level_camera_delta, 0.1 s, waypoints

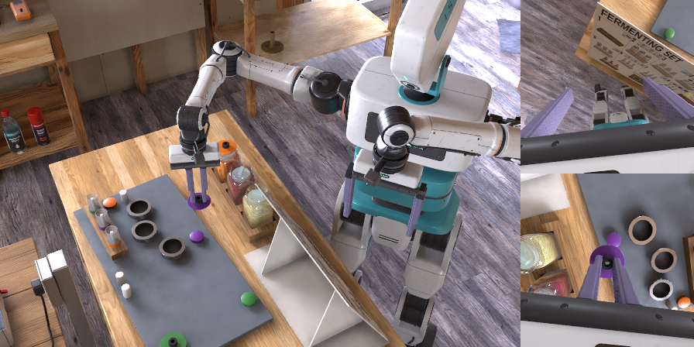R -180 1227 1193, 0 100 -9, -99 -1 -11, 20. L 247 1000 901, 0 100 0, -91 0 41, 128. Base. Camera 1374, -1 69 72, 100 1 0

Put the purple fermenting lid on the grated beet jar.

R547473552500474499481 L500500500500500500500 B500500500
